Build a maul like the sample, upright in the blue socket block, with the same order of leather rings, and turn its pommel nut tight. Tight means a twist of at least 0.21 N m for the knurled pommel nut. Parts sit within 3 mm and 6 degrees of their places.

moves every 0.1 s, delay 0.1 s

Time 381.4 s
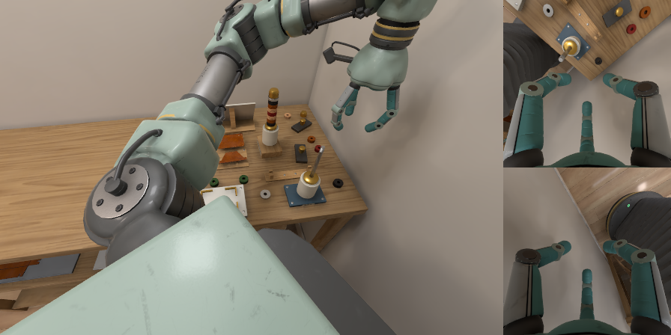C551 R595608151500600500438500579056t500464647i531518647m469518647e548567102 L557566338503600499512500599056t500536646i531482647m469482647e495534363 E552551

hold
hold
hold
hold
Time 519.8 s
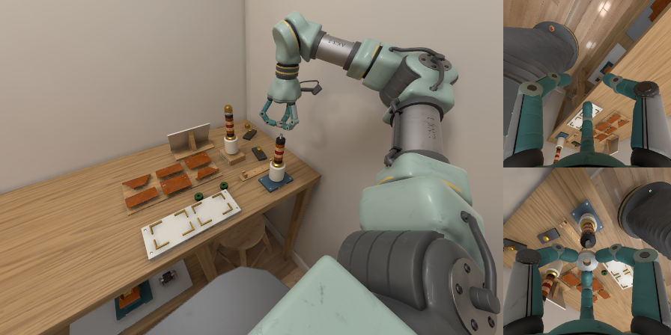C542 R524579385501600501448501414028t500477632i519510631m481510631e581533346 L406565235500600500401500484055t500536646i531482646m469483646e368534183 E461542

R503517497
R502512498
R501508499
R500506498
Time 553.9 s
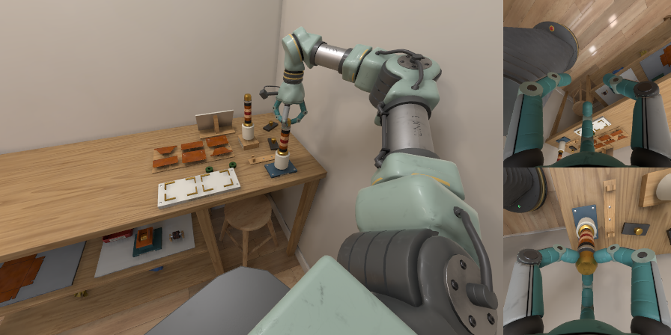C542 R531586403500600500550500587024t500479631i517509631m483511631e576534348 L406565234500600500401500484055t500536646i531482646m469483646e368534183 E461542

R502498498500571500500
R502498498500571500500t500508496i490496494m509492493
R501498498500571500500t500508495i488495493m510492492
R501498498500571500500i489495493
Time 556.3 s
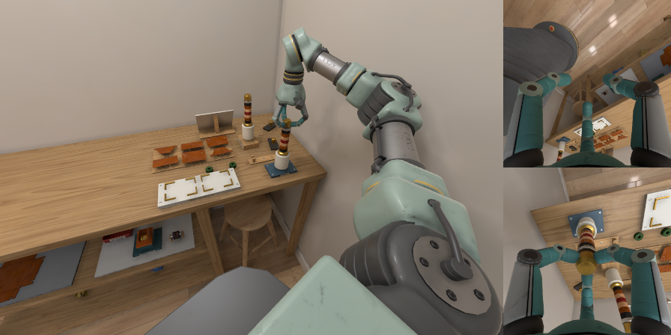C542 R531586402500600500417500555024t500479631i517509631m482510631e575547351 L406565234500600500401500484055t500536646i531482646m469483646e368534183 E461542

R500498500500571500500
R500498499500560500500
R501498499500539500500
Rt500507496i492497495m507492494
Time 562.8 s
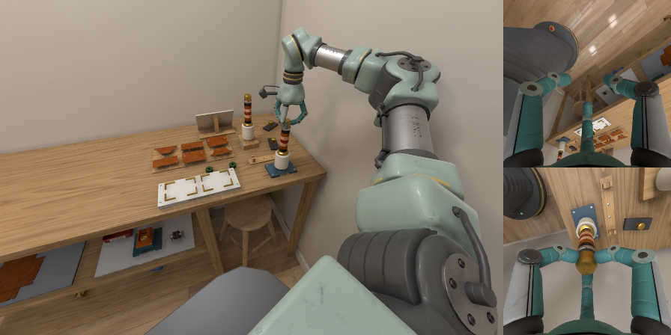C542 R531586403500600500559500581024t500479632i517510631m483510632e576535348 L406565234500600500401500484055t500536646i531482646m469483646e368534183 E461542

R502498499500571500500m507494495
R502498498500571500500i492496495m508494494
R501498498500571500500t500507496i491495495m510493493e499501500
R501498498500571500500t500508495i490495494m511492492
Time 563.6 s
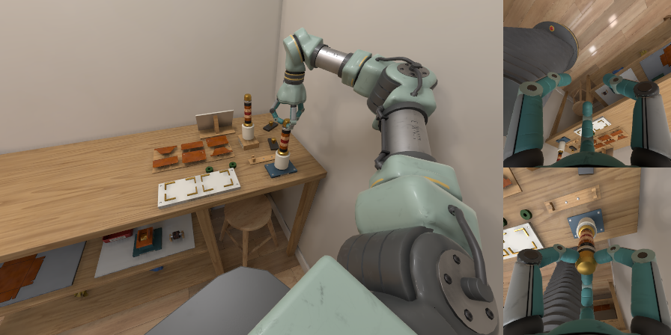C542 R532586403500600500580500440024t500479632i517510631m483510632e577537348 L406565234500600500401500484055t500536646i531482646m469483646e368534183 E461542

R500498497500571500500
R500498497500571500500
R500498497500571500500
R500498497500571500500t500508496i491495495m510492493
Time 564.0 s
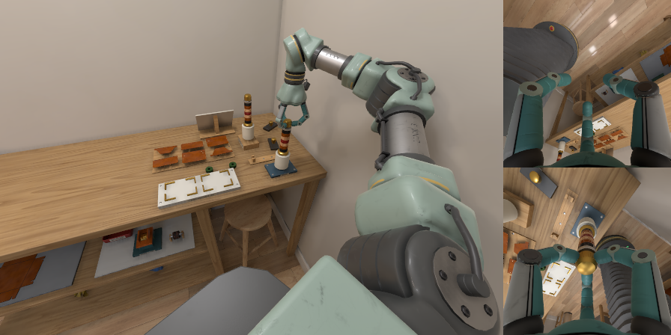C542 R532587402500600500513500401024t500479632i517510631m483510632e577540349 L406565234500600500401500484055t500536646i531482646m469483646e368534183 E461542

R499498497500571500500
R499498498500572500500
R499498498500572500500
R499498498500571500500
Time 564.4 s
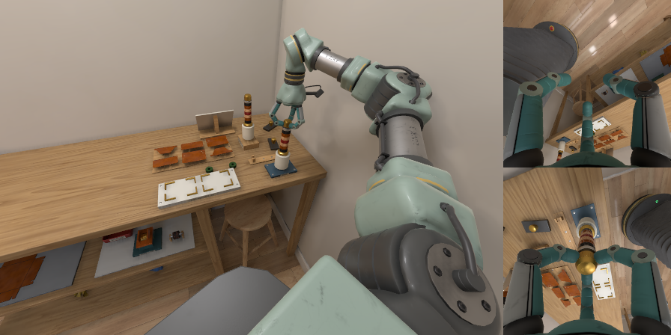C542 R532587402500600500438500421024t500479632i517510631m483510632e577542349 L406565234500600500401500484055t500536646i531482646m469483646e368534183 E461542

R499498498500571500500
R499498498500571500500
R499498499500571500500
R499498499500571500500
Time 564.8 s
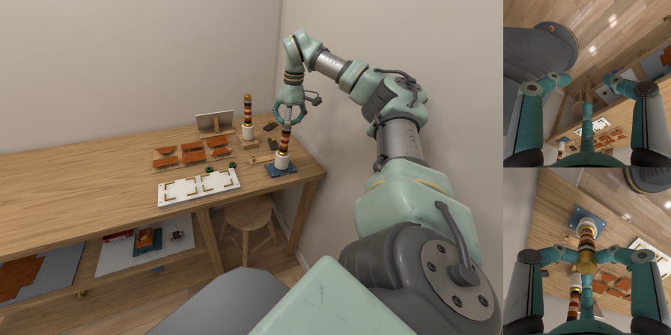C542 R532587402500600500401500489024t500479632i517510631m483510632e577544350 L406565234500600500401500484055t500536646i531482646m469483646e368534183 E461542

R499498500500571500500i492495495m509493493
R499498500500571500500
R499498500500571500500
R499498499500571500500
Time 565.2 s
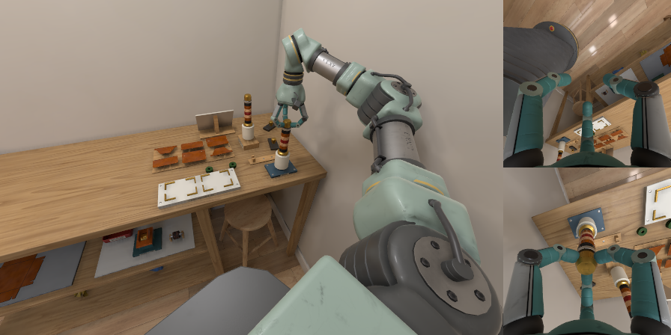C542 R531587402500600500423500563024t500479632i517510631m483510632e575546350 L406565234500600500401500484055t500536646i531482646m469483646e368534183 E461542

R500498499500571501500
R500498499500559501500
R501498499500538500500
R501498499500518500500t500506497i494496497m508494495
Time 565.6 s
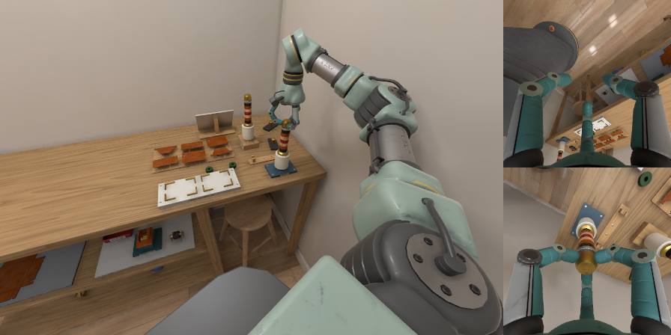C542 R531587403500600500480500598024t500479632i517510631m482510632e575549351 L406565234500600500401500484055t500536646i531482646m469483646e368534183 E461542

R500498499t500505497i496497498m506494496
hold
hold
Rt500504498i497498498m505496497
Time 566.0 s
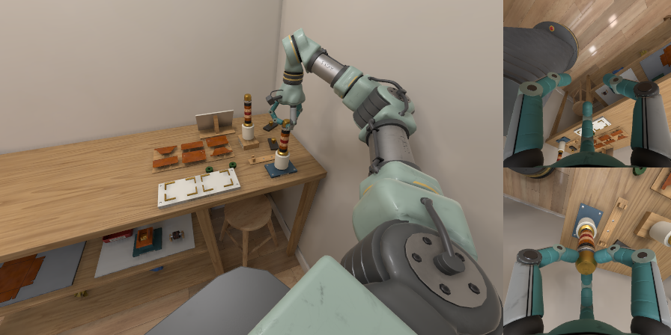C542 R531587403500600500485500599027t500477632i518510632m482510632e575549351 L406565234500600500401500484055t500536646i531482646m469483646e368534183 E461542

Rt500501499i499499499m502499499
Rt500499500i501500500m500501500
Rt500498500i502501500m498501500
Rt500497500i503502500m497502500
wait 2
Rm499501500
R500498498500496500500i501501501m499501500
R500498498500478500500
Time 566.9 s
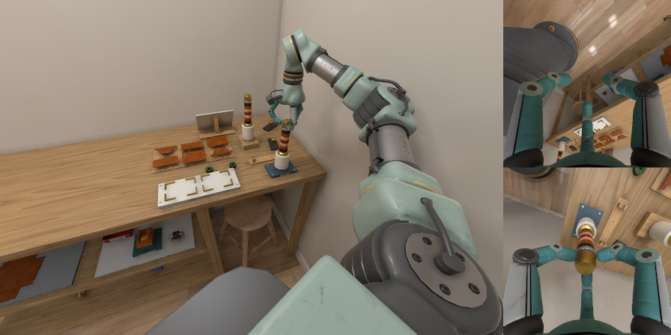C542 R531587403500600500485500599033t500474632i521511632m479512632e575549351 L406565234500600500401500484055t500536646i531482646m469483646e368534183 E461542

R500498498500456500500i501501501
R500498498501439500500
R500499497501432500500
R501499497501430500500
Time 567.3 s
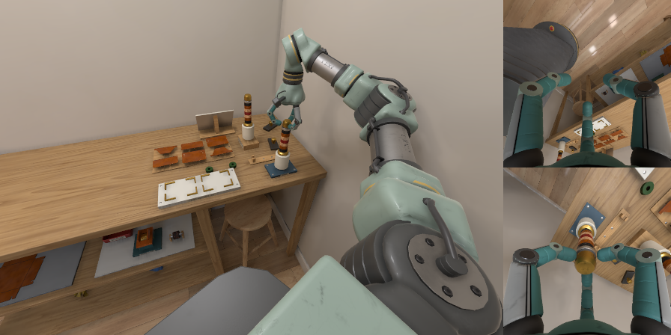C542 R531587403500600500442500581034t500474632i522512632m478512633e575547351 L406565234500600500401500484055t500536646i531482646m469483646e368534183 E461542

R501499497500429500500
R501498498500429500500
R501498498500428500500
R501498498500429500500
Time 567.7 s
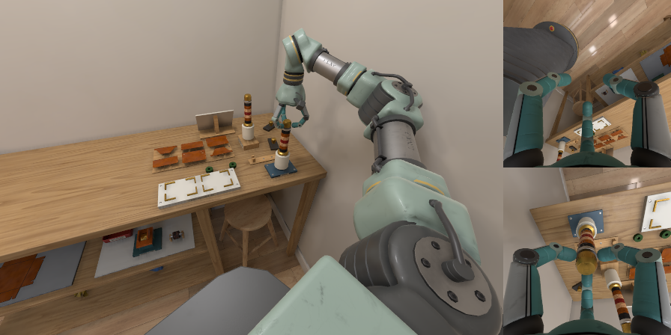C542 R531587402499600500401499516034t500474632i522512633m478512633e576545350 L406565234500600500401500484055t500536646i531482646m469483646e368534183 E461542

R501498498501429500500
R501499498501429500500
R501498498501428500500
R501498499500428499500
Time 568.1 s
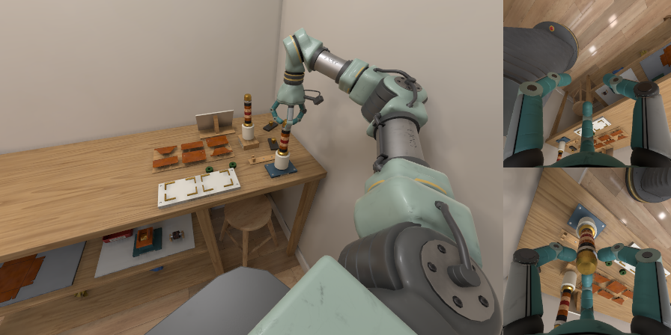C542 R532587402499600500420499440034t500474632i522512633m478512633e577543349 L406565234500600500401500484055t500536646i531482646m469483646e368534183 E461542

R501498499500429499500
R501498500500429500500
R501499499500429500500
R501498499501429500500
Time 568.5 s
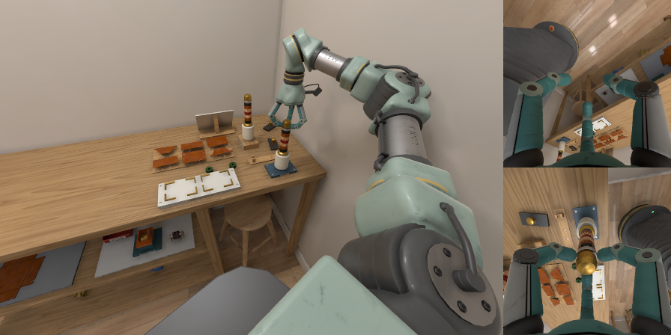C542 R532587402500600500487500401034t500474632i522512633m478512633e577540349 L406565235500600500401500484055t500536646i531482646m469483646e368534183 E461542

R501499499501429500500
R501498500501429500500
R500498500500429500500
R500498500500428500500
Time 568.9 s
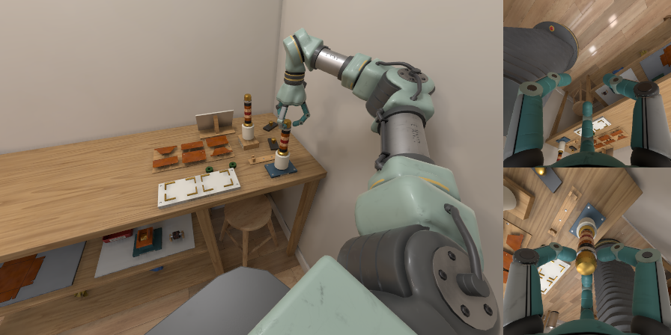C542 R532587403500600500562500421034t500474632i522512633m478512633e577538349 L406565234500600500401500484055t500536646i531482646m469483646e368534183 E461542

R499498499500428500500
R500499499500428500500
R499498499500429500500
R500499499500429500500
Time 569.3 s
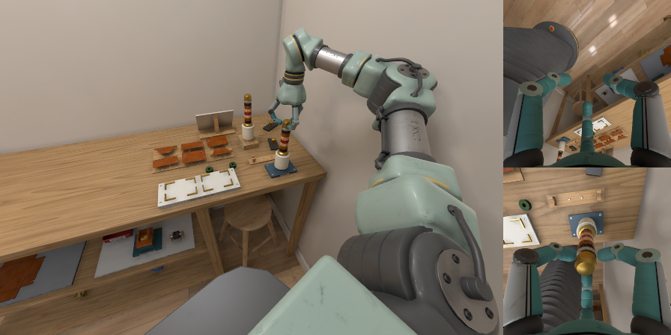C542 R532587403500600500599500490034t500474632i522512633m478512633e576537348 L406565235500600500401500484055t500536646i531482646m469483646e368534183 E461542

R499498499500429500500
R499498499500429500500
R499498499501429500500
R499498499501429500500
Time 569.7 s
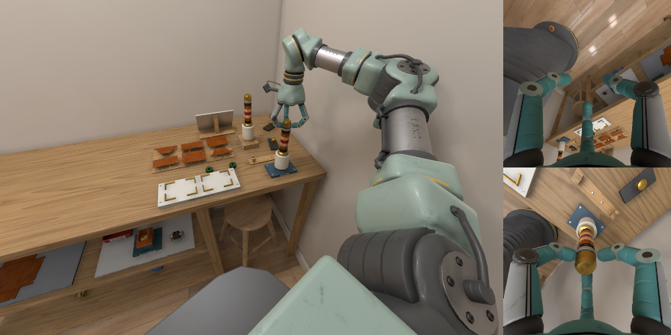C542 R531587403500600500577500564034t500474632i522512633m478512633e576535348 L406565234500600500401500484055t500536646i531482646m469483646e368534183 E461542

R499498498500432500500
R500499498500451500500
R500498498500472500500
hold
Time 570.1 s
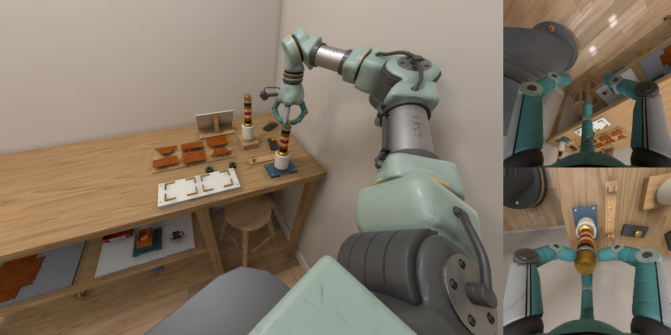C542 R531587403500600500519500598034t500474632i522512633m478512633e576534348 L406565234500600500401500484055t500536646i531482646m469483646e368534183 E461542

hold
hold
hold
Rt500505500i496498500m504498500
hold
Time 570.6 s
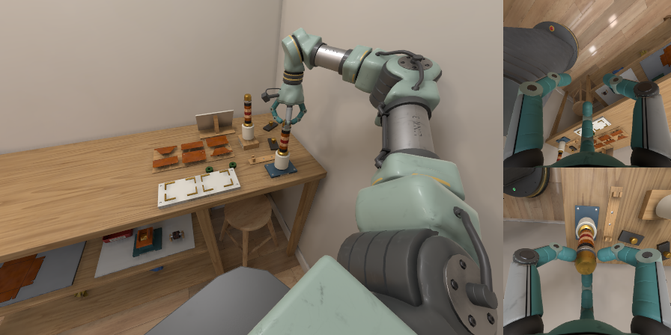C542 R531587403500600500514500599033t500475632i521512633m479512633e576533348 L406565234500600500401500484055t500536646i531482646m469483646e368534183 E461542

Rt500505500i496498500m504498500
Rt500501499i497498498m503498498
Rt500505496i492495494m509495494
Rt500508495i488493492m513492491
Ri490494493m511493492
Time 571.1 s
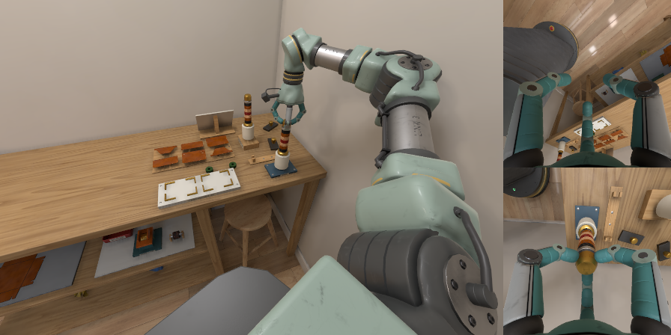C542 R531587403500600500514500599025t500479631i517509631m482511632e576534348 L406565235500600500401500484055t500536646i531482646m469483646e368534183 E461542

Rt500508496i490494494m511493493
R500497499500512500500i490495495m511493494
R500498499500533500500t500507497i491495495m510494494
R501498499500554500500i491496495
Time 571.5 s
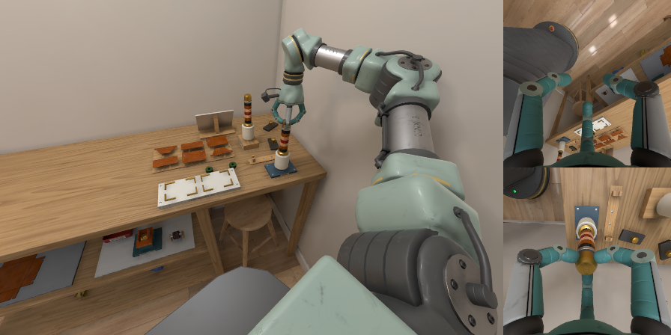C542 R531587403500600500525500597024t500479632i517509631m483510632e576534348 L406565234500600500401500484055t500536646i531482646m469483646e368534183 E461542

R501498499500566500500m508494495
R502498499500570500500t500506497i492497496
R501498499500571500500
R501498498500571500500t500507496i491496495m509493494
